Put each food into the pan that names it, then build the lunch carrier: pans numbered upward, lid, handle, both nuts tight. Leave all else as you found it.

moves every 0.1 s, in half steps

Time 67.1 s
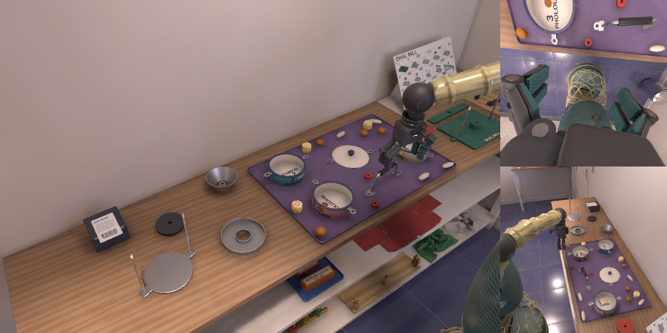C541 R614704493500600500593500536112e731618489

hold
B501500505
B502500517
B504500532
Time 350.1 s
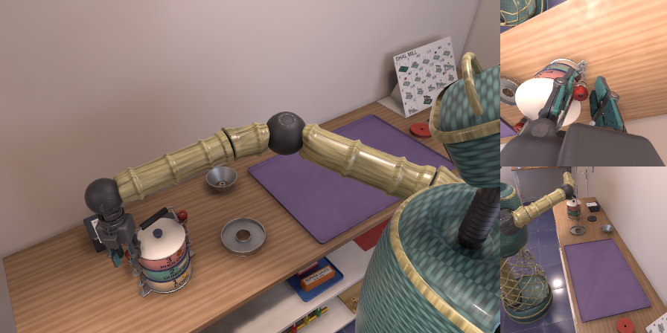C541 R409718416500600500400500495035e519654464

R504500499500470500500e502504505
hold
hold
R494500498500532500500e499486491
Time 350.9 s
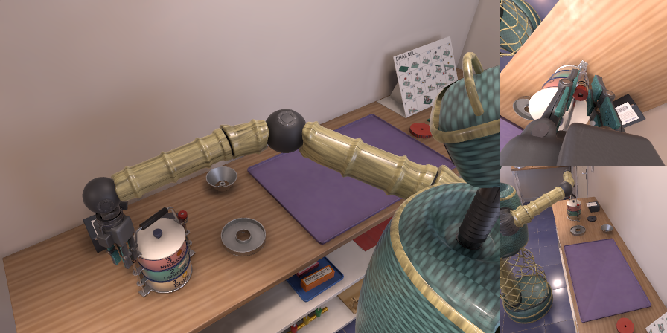C541 R407718416500600500412500547026e517650461

R488500511500606500500e496490488
R489500513500606500500e498484489
R493500514502608501500e498486493
R497500516502602501512e501488498
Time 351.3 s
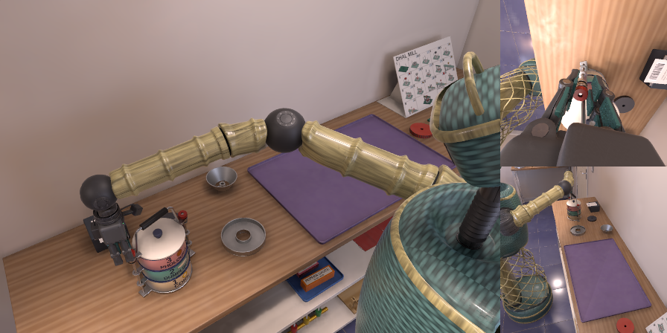C541 R404718419500600500474500597025e517648458

R499500510500566500500
hold
R499498502502504501500
R500500500502496501500
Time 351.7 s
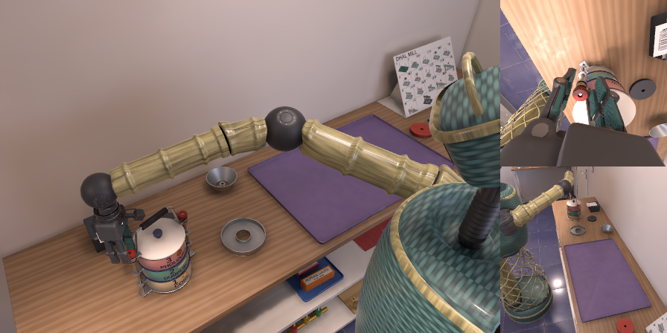C541 R404718420500600500503500600037e517647458

R501500492500458500500e497518503
R503500486500416500500e496524505
R507500487500398500500e499520508
R509500486500394500500e501516509
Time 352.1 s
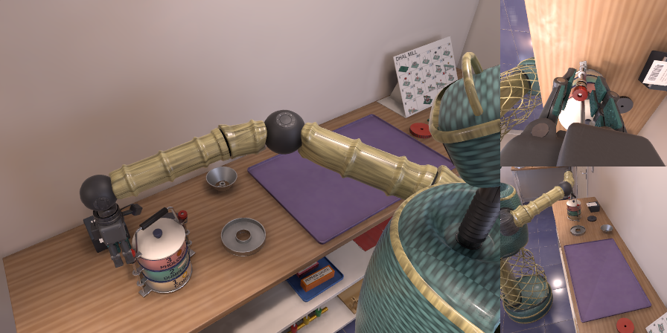C541 R405719418500600500453500588037e517650460

R512500485500394500500e500510506
R513500488500394500500e503510510
R515500493500394500500e505508515
R516500497500394500500e507510517
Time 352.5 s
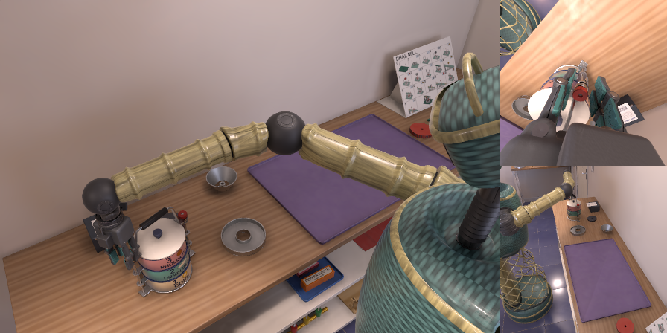C541 R407719415500600500404500527037e518653462

R515498501500404500463e509510518
R509500499498442499500
hold
R500500500500498500500
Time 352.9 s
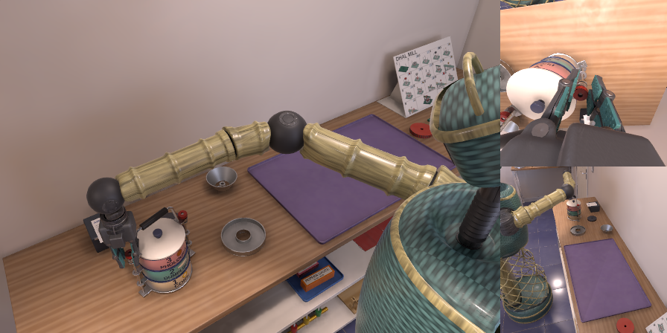C541 R410718416500600500402500482026e519654464

R498500499500510500500
R492500499500550500500e496480486
R487500500500588500500e494476481
R484500503502604501500e492484480
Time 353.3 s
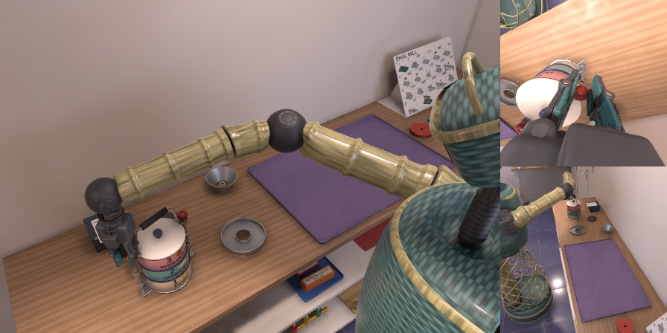C541 R408718416500600500401500517025e518651462

R485500505502606501500e491488482
R486500510500606500500e493486483
R488500511500606500500e493488485
R491500514500606500500e497488490
